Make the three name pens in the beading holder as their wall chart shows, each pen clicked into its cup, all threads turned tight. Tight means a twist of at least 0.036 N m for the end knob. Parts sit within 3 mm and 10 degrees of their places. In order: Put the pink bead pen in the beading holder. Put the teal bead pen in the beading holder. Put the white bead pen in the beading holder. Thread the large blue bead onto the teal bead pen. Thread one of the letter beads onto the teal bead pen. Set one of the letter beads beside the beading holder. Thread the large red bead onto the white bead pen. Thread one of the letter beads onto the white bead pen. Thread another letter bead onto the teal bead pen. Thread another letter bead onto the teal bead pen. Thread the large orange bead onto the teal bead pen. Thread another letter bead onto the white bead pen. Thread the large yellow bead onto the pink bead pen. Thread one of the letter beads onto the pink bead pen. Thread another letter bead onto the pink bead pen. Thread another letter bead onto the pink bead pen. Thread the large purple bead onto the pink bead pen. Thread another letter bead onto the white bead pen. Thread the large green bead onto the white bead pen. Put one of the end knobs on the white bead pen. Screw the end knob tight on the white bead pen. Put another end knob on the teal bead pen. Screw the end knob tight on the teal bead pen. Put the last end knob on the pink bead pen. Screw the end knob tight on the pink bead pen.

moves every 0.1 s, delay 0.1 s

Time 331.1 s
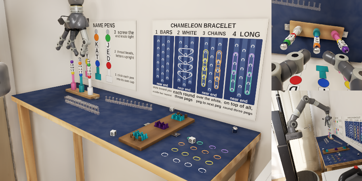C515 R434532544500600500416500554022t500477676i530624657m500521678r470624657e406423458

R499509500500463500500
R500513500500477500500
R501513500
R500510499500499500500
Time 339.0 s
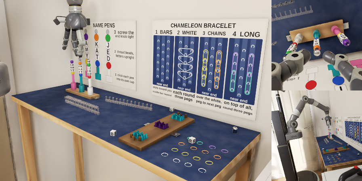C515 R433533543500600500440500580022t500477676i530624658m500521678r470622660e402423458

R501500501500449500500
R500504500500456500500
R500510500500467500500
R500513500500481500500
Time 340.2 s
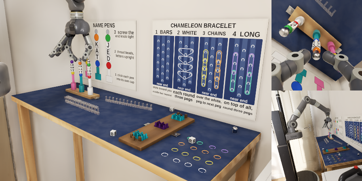C515 R433539544500600500400500510019t500478676i530624658m500520678r470621660e409425459

Rt500506500m500495500
Rt500500499m500495500
Rt500502499m500498499
Rt500505498i500499500m500494497r500502498
R500500500500502500500t500509497i500495504m500490496r500498501
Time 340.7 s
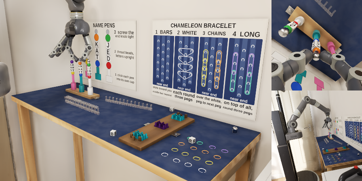C515 R433539544500600500400500510012t500480676i530624658m500516678r470621661e409425459

R500500500500513500500t500510497i500492507m500489496r500494504
R500500501500525500500i500493506m500489496r500493505
R500499501500538500500i500494504r500496503
R500499500500548500500i500495504r500499501
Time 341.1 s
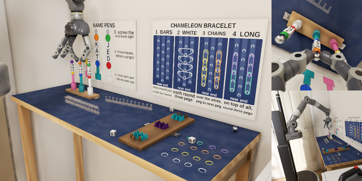C515 R434539544500600500407500537010t500482676i530614666m500515678r470609670e408425460

R500500500500552500500i500497502r500501499e484500505
R500500500500553500500
R500500500500553500500
R501500500500552500500i500498501r500502499
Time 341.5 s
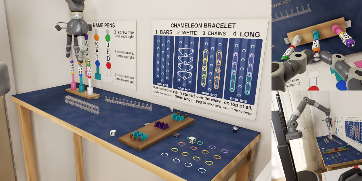C515 R433539544500600500462500592010t500482676i530608670m500515678r470605672e401426462

R501500500500552500500
R500500500500553499500i500497502
R500499500500553499500i500496502e481505506
R501499500500552500500
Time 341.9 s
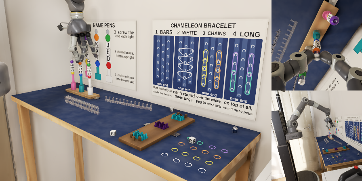C515 R434539544501600500541500591010t500482676i530606671m500515678r470606671e395427464

R501500500500552500500
R501500499500553500500i500497501
R500499499500553500500i500496502
R500500499500552500500e481508508
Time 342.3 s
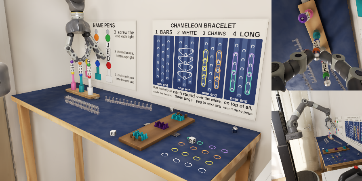C515 R434539544500600500595500532010t500482676i530601674m500515678r470607671e388430467

R501500499500552500500i500496502m500488495
R500499499500552500500
R500499499500553500500
R500500499500553500500
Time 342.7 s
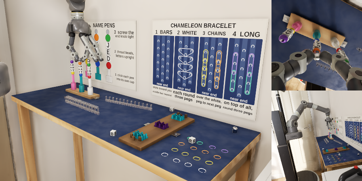C515 R434539544500600500588500453010t500482676i530597676m500515678r470607671e380433470

R500500499500552499500i500498501
R500499499500552500500
R500499499500553500500e480519510
R499500500499553500500
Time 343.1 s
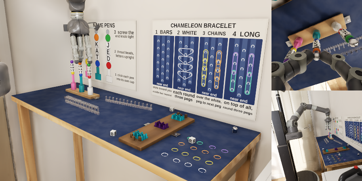C515 R434539544499600500526500403010t500482676i530596676m500515678r470607671e372439473

R499500500499552500500
R500500500500552500500
R500500499500552500500
R499500500500551500500
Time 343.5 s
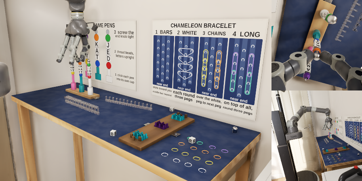C515 R434539544499600500447500415010t500482676i530595676m500515678r470607671e364448478

R500499500500542500500
R500499500500531500500
R500500499500517500500
hold
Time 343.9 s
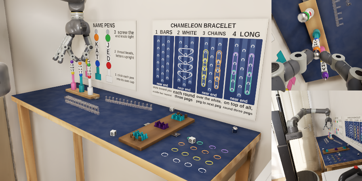C515 R433539544499600500409500457010t500482676i530595676m500515678r470607671e359457480

hold
Rt500506497m500492497
R500501499t500502499m500497499
Rt500499500m500501500r500501500
R501499498t500498500m500502500
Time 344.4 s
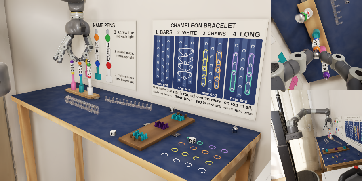C515 R433539544499600501409500459011t500481676i530595676m500515678r470607671e359457481

R501494497t500497500m500504500
R502487495t500496500m500504500
R504476487t500494499i500514492m500506500r500509494
R507469477t500496499i500517490r500513491
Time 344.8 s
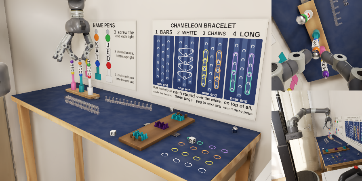C515 R434537543500600500409500459017t500478676i530595676m500518678r470607671e359456480

R509469468i500518489
R510473464t500499500i500516489r500506495
R508482470i500513490m500501500r500505496
R506490480i500509493r500505496
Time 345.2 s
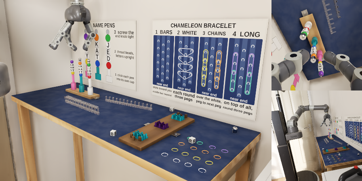C515 R438524530500600501409500459025t500474676i530615665m500523678r470617664e358444473

R503497490i500505496r500505496
Rr500505496
hold
hold
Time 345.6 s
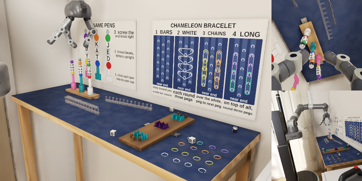C515 R439521525499600501409500458026t500474676i530624657m500523678r470622659e358441470

Ri500501499
hold
hold
R501500500
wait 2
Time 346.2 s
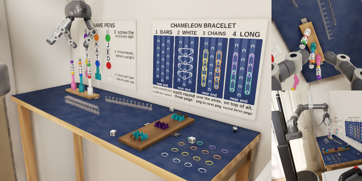C515 R439521525499600500409500458026t500474676i530623658m500523678r470625657e358441470

Ri500502498
R500500500
R501501499
R502503497499500501500
R505505493498499501500
R508507489498497502500e511493499
R510509486497496503500e517488497
